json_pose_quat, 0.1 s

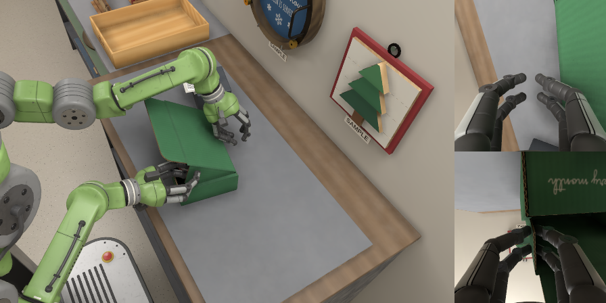R 433 -107 121, 95 -3 -31, 4 100 4, 0, tips 18 -4 144, 18 10 147, -18 10 147, -18 -3 145. L 617 -23 88, 32 -32 -89, -85 31 -42, 13, tips 18 15 147, 18 -14 147, -18 -14 146, -18 20 148. Base. Camera 225 -576 904, 33 51 -80, 86 -51 3
{"right": {"position": [0.433, -0.107, 0.121], "rotation": [0.588, 0.029, 0.808, 0.005], "gripper": 0.000, "thumb": [0.018, -0.004, 0.144], "index": [0.018, 0.010, 0.147], "middle": [-0.018, 0.010, 0.147], "ring": [-0.018, -0.003, 0.145]}, "left": {"position": [0.617, -0.023, 0.088], "rotation": [0.046, -0.541, 0.808, -0.228], "gripper": 0.013, "thumb": [0.018, 0.015, 0.147], "index": [0.018, -0.014, 0.147], "middle": [-0.018, -0.014, 0.146], "ring": [-0.018, 0.020, 0.148]}, "base": [0.000, 0.000, 0.000]}

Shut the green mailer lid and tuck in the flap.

{"right": {"position": [0.434, -0.110, 0.121], "rotation": [0.589, 0.029, 0.808, 0.005], "thumb": [0.018, 0.004, 0.140], "index": [0.018, -0.004, 0.141], "middle": [-0.018, -0.008, 0.139], "ring": [-0.018, 0.009, 0.138]}, "left": {"position": [0.616, -0.025, 0.083], "rotation": [0.045, -0.542, 0.808, -0.227], "thumb": [0.018, 0.014, 0.147], "index": [0.018, -0.015, 0.147], "middle": [-0.018, -0.015, 0.147], "ring": [-0.018, 0.019, 0.148]}, "base": [0.000, 0.001, 0.000]}
